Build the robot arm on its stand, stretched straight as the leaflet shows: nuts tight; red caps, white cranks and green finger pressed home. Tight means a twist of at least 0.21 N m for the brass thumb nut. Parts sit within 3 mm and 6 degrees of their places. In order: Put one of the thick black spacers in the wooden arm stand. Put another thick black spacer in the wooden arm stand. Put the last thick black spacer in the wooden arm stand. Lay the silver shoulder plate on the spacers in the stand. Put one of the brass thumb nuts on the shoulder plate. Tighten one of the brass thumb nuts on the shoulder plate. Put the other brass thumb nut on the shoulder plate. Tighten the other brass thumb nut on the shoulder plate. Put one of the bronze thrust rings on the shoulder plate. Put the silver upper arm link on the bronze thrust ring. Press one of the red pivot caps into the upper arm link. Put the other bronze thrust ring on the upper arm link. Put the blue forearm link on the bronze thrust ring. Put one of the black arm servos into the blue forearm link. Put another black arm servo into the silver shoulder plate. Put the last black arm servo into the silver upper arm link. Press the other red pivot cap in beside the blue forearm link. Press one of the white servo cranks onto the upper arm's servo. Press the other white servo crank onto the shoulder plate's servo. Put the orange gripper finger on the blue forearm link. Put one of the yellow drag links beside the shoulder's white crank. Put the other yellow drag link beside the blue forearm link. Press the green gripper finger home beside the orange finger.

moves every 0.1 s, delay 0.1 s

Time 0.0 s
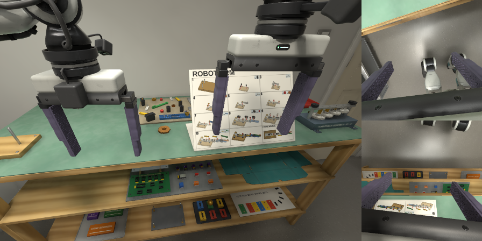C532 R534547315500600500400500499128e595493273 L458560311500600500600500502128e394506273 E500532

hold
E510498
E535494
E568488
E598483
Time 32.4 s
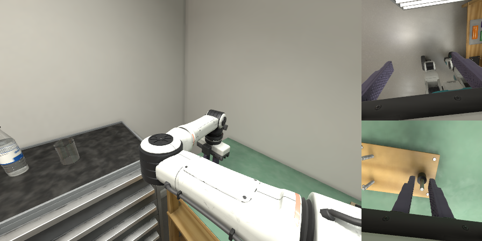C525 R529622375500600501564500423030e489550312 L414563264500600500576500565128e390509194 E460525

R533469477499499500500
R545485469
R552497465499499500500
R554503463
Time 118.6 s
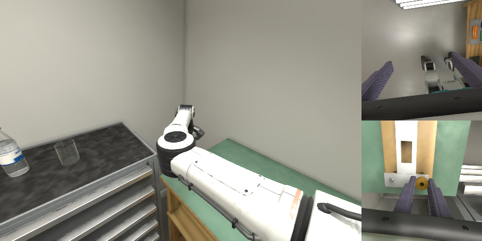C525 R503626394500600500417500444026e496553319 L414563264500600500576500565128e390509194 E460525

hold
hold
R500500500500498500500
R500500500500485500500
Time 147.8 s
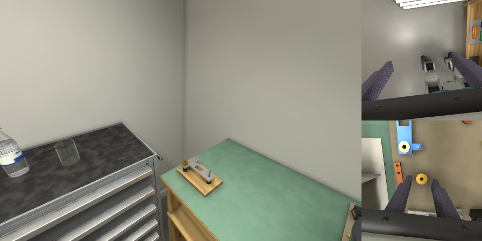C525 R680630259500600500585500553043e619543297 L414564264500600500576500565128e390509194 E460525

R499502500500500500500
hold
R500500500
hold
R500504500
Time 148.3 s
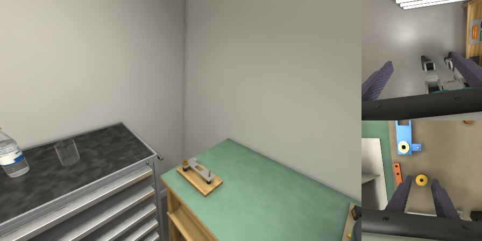C525 R680631259500600500585500553043e619543297 L414564264500600500576500565128e390509194 E460525

R500509500
R500512500
R500512500
R500510501
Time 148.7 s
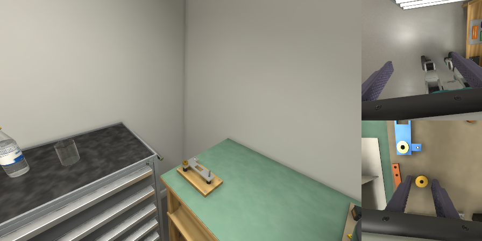C525 R680635259500600500585500553043e619544296 L414564264500600500576500565128e390509194 E460525

R500506500
hold
hold
R500500500500500500460
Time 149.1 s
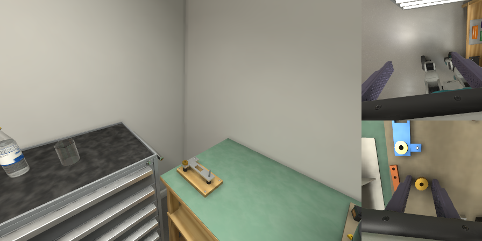C525 R680638259500600500585500553043e620545295 L414564264500600500576500565128e390509194 E460525

R500500500500500500460
R500500500500500500460
R500500500500500500471
R500499500
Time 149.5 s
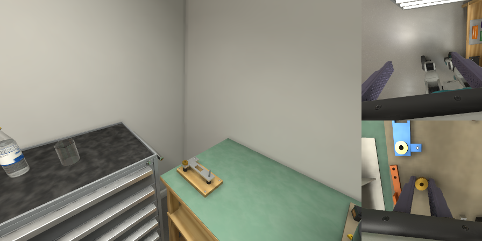C525 R680638259500600500585500553027e620545295 L414564264500600500576500565128e390509194 E460525

R500492500
R500485500
R500483500
R501484500
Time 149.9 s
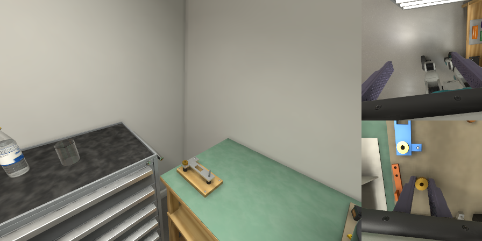C525 R680633259500600500585500553027e619544296 L414564264500600500576500565128e390509194 E460525

R500490500
hold
hold
hold
R498494502500499500500
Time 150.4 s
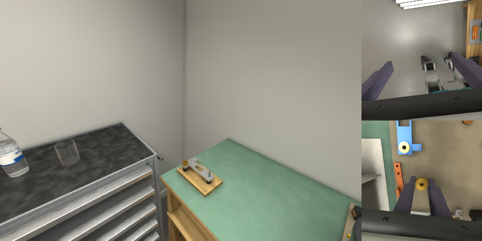C525 R680630259500600500585500553027e618543297 L414564264500600500576500565128e390509194 E460525

R494487506500498500500
R481484518500493500500
R467485530500489500500
R457490539499492500500
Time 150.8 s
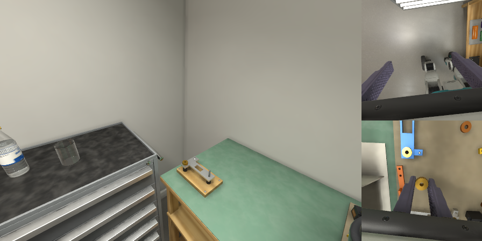C525 R676626263500600500582500558027e615544304 L414564265500600500576500565128e389509195 E460525

R452494543500496501500e454526548
R450496544500497502500
R449496544500497502500
R450496546501496501500
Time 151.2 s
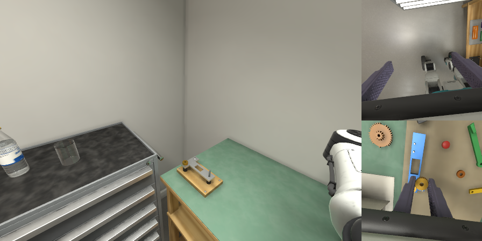C525 R656622280501600499576500565027e595554325 L414564264500600500576500565128e390509194 E460525

R450496546501493501500
R450497545500491502500
R449498545500489502500e438510514
R450498545500486501500e435509509
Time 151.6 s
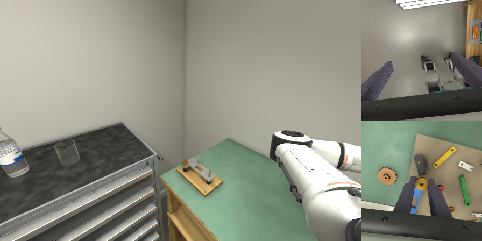C525 R634620300501600499569500572027e568561336 L414564264500600500576500565128e390509194 E460525

R450498546501483501500e436505503
R450498546501481502500
R450498545500480501500
R450498545500478501500
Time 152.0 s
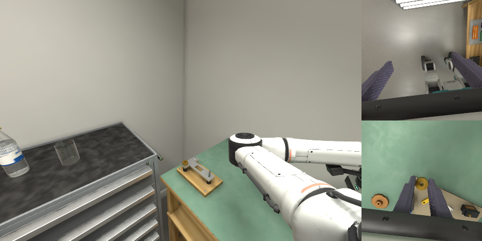C525 R612619319501600500549500587027e540564337 L414564264500600500576500565128e390509194 E460525

R451498545500477501500
R451497545500476501500
R451497544500475501500
R451498544501475500500
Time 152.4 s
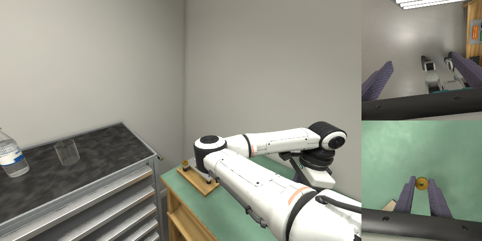C525 R590618339500600499516501599027e516563331 L414564264500600500576500565128e390509194 E460525

R451498545501475500500
R451498545501475501500
R451498544500475501500
R451498545500475501500
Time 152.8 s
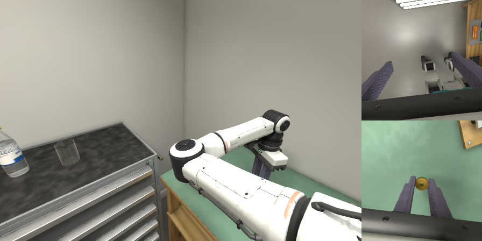C525 R568617358501600499478501598027e502561323 L414564264500600500576500565128e390509194 E460525

R451498545501475501500
R451497545501478501500
R451497545501481500500
R452498544501483500500
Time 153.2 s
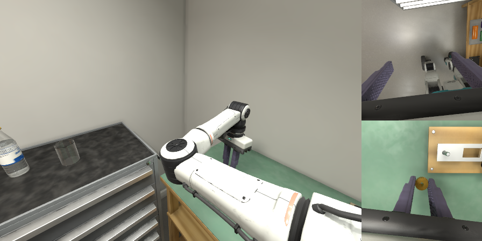C525 R546616377500600499444501583027e499558320 L414564264500600500576500565128e390509194 E460525

R453498544501484501500
R456499541501485502500
R462503536502487501500
R471508528502490501500
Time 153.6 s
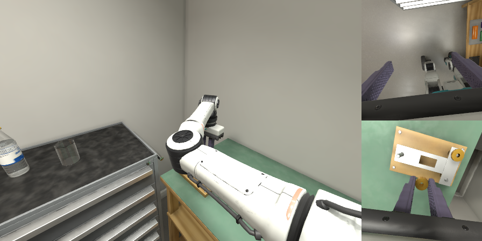C525 R525616395501600498425502566027e503554324 L414564264500600500576500565128e390509194 E460525

R480513520501493501500
R491514511
R499512504501499501500
R501506501
